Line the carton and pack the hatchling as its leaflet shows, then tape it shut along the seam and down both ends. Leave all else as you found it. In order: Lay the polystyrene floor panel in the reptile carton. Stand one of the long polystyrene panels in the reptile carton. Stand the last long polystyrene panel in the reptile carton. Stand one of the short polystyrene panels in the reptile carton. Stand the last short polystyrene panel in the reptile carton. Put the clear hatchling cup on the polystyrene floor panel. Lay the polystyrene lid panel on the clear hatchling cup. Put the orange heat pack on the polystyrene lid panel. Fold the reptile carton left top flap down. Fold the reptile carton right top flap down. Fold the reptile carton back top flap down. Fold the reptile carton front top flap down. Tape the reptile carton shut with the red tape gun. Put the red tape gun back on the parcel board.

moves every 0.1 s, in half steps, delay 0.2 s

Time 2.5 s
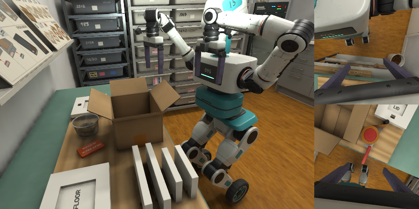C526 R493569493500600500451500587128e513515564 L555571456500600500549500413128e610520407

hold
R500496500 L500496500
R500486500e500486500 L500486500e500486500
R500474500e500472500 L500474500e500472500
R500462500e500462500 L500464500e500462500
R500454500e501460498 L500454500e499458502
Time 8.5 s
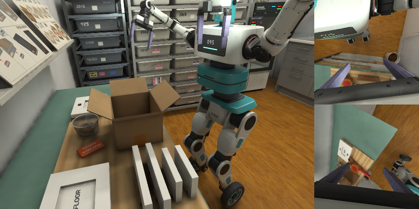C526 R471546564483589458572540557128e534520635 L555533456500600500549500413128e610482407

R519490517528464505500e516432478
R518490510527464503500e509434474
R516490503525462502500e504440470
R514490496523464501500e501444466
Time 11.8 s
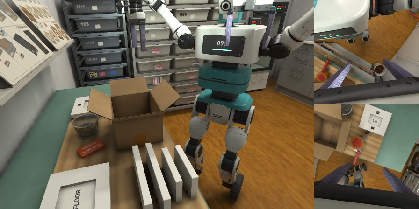C526 R474542498500600500452500588128e494485566 L591533442500600500585500448128e666482428

L500500500 B500500570
B500500564
B500500557
B500500549
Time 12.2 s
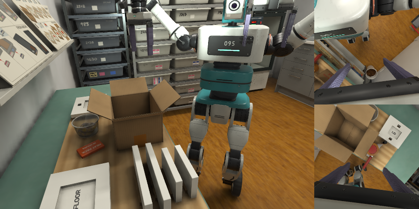C526 R481542470500600500434500575128e486485542 L608533442500600500595500468128e683482444

R499500502 B500500540
B500500531
L498500499 B500500521
B500500511
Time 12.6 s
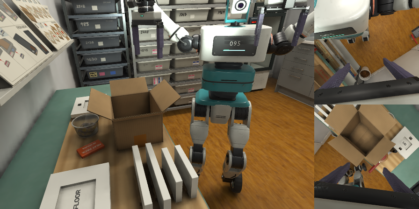C526 R489542454500600500424500565128e484485528 L619533444500600500598500481128e692482455

R499500502 B503500503
B510500500
R498502499 B519500500
B529500500
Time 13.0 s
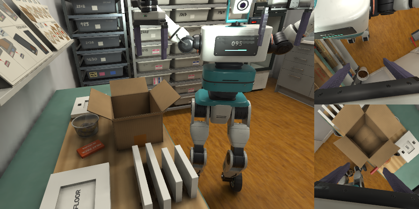C526 R491542451500600500422500563128e484485524 L621533444500600500599500484128e693482455

B539500500
B547500500
B553500501
B558500501
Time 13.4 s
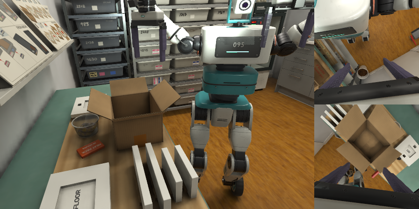C526 R489542437500600499422500563128e481485508 L618533430500600500599500484128e690482439

B563500501
B566500501
B567500501
B567500500
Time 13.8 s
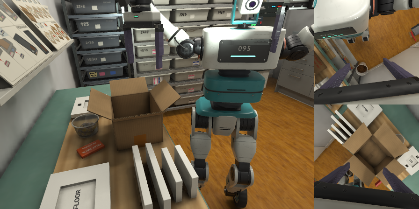C526 R485542411500600500422500563128e477485481 L615533404500600500599500484128e686482413

L499500502 B566500500
B563500501
B559500501
B553500501
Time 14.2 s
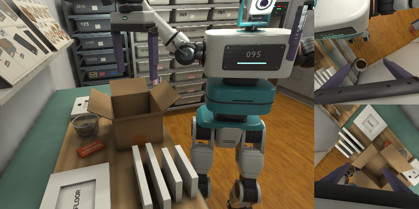C526 R480542381500600500422500563128e472485452 L610533374500600500599500485128e682482384

B547500500
B539500500
B531500500
B521500501
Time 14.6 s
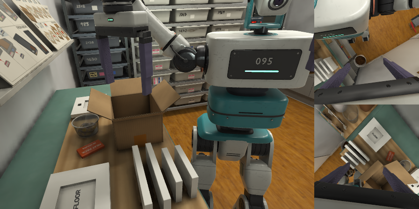C526 R477542358500600500422500563128e469485431 L607533352500600500599500485128e679482363

B511500500
B503500498
B500500494
B500500487
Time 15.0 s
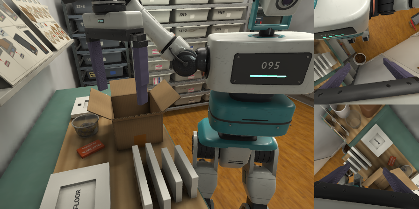C526 R476542350500600500422500563128e468485425 L605533344500600500599500485128e678482357

B500500478
B500500470
R499500502 B501500463
B501500457
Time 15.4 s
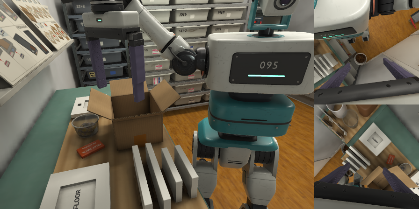C526 R472542356500600500425500566128e469485433 L602533343500600500598500480128e674482352

L498500499 B500500450
R499500502 L498500499 B500500444
B500500438
B500500433
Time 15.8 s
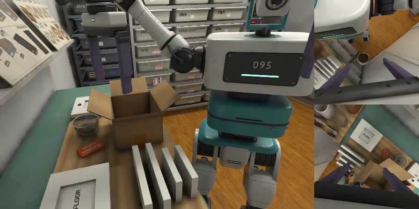C526 R465542373500600500435500576128e472486450 L591533342500600500594500466128e663482339

B500500429
B500500426
B500500423
R499500502 B500500420
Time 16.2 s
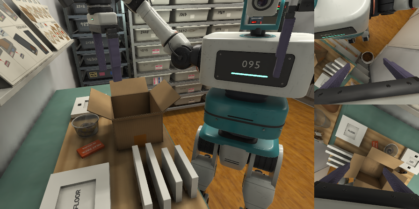C526 R458542399500600500452500588128e482486473 L575533342500600500585500448128e644482324

B500500418
B500500418
B500500418
L500500500 B500500418
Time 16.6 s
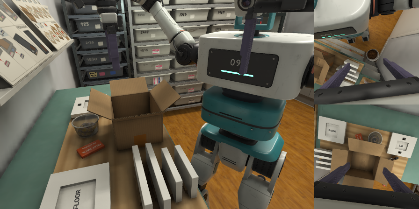C526 R457542431500600500475500597128e499486497 L557533347500600500570500428128e619482312

B500500419
B500500422
B500500425
B500500428
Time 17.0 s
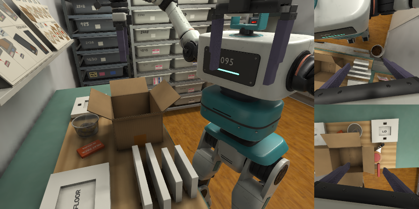C526 R464542462500600500500500600128e521486516 L540533356500600500550500413128e592482307

B500500432
B500500437
B500500443
B500500448
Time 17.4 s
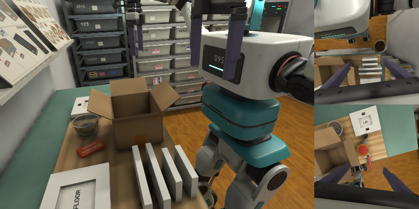C526 R477542486500600500522500598128e543486527 L528533367500600500530500405128e569482308

R499500497 B500500454
B500500461
B500500469
B500500477
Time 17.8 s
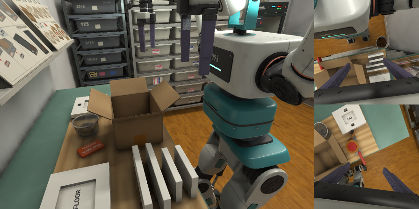C526 R488542502500600500536500593128e559486531 L521533376500600500515500401128e553482311

L501500498 B500500484
R498498499 B500500491
hold
hold
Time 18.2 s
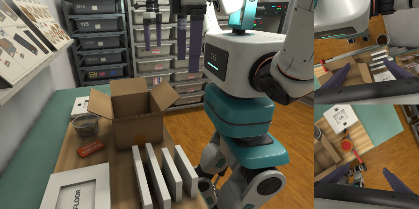C526 R494542508500600500542500591128e564485533 L518533380500600500509500400128e548482313

hold
hold
L477512486500486500460
L452524473500474500460
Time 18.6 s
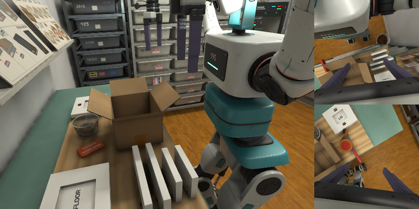C526 R494542508500600500542500591128e564485532 L518533380500600500508500400128e548482313

L440530467500468500460
L438532464500464500500e491512490
L438532464500464500460e492510493
L438532464499464502472e489512494
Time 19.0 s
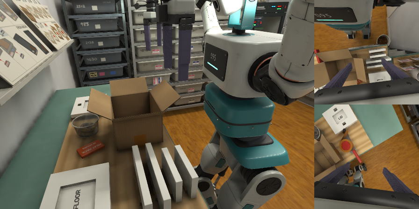C526 R494542508500600500542500591128e564485532 L506539373501600500531500405092e545485311

L436532463499464502500e487514495
L436532463499464502500e484512499
L436532463499464502500e483512500
L438532464499464502500
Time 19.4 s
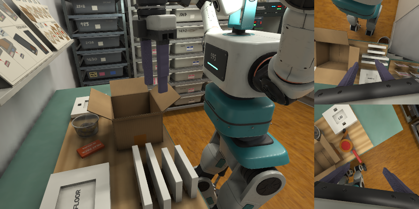C526 R494542508500600500542500591128e564485532 L492546365501600500556500417064e542488310

L438532464499464502500
L436530463499464502500
L436530465499464502500
L436532465500466500500e475510512
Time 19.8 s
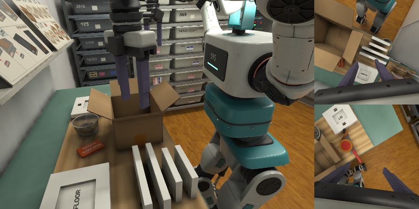C526 R494542508500600500542500591128e564485532 L479553357500600500577500436064e537492310

L438534464500466500500
L438534464499464502500
L442538465499464502500e466530505
L443542468499464502500e465536505
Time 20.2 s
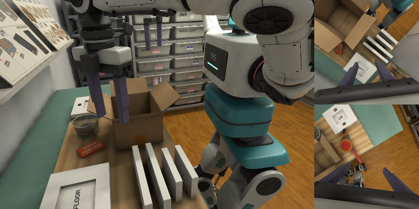C526 R494542508500600500542500591128e564485532 L465561349501600500591499459064e530495313

L447546471499464502500
L450550472499464502500
L456556474499464502500e471538505
L458562475499464502500e469544504
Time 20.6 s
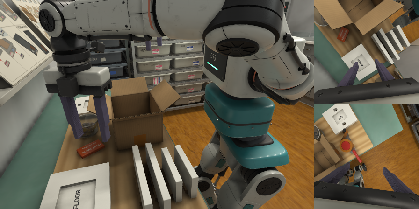C526 R494542508500600500542500591128e564485532 L453571343501600501599499486064e523502315

L459564477499464502500e470540509
L461562478499466502500
L465556479499470502500
L470546483499474502500
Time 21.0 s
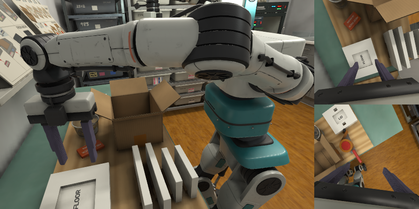C526 R494542508500600500542500591128e564485532 L444584338500600500599500513064e516511317

L482526490499486502500
hold
L500500500500500500500
hold
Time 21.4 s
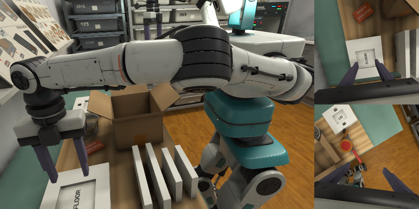C526 R494542508500600500542500591128e564485532 L440591335500600500597500525064e513515319

L499500502
hold
hold
hold
L499530496
